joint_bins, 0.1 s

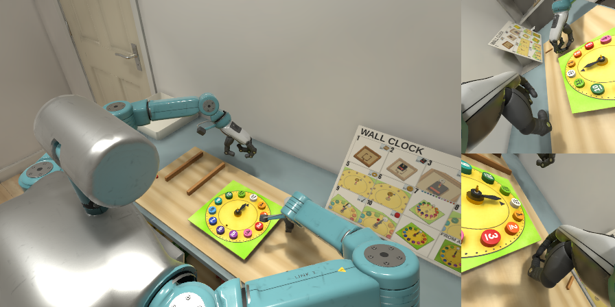R joints 111 45 -120 111 53 -40 58, 542 -158 36, 1 0 -100, 88 47 0, 2, tips 18 34 106, 18 58 108, 7 44 67. L joints 100 30 -89 71 106 -57 -29, 626 101 125, 0 0 -100, -42 91 0, 21, tips 17 -22 106, 17 -72 108, 6 -43 74. Torso joints 226. Base. Camera -8 -421 801, 58 52 -62, 64 -77 -4

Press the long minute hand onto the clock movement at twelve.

131 121 129 129 142 135 109 0 128 128 128 128 128 128 128 128 128 128 128 128 128 128 128 128 55 128 128 128 128 128 128 128 128 128 128 128 128 128
